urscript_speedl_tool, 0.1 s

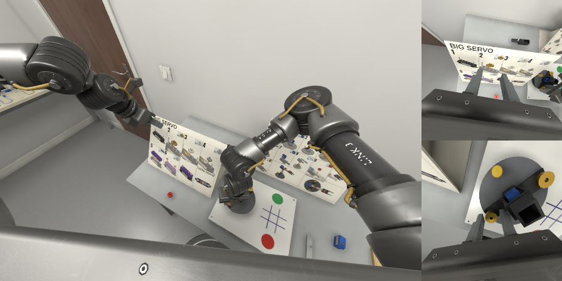R 85 636 188, 0 100 0, 99 0 12, 34. L -214 372 402, 28 87 41, 82 0 -57, 40. Base. Head 5 50. Camera 727, 0 77 64, 100 0 0

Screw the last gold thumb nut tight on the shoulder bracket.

speedl(in_tool([0.000, 0.000, 0.000, -0.01, -0.01, -2.16]), a=5) # right
rq_move(176) # right
speedl(in_tool([0.000, 0.000, 0.000, 0.00, 0.00, 0.00]), a=5) # left
rq_move(163) # left
set_base([0.000, 0.000, 0.00])
set_head([0.00, 0.00])
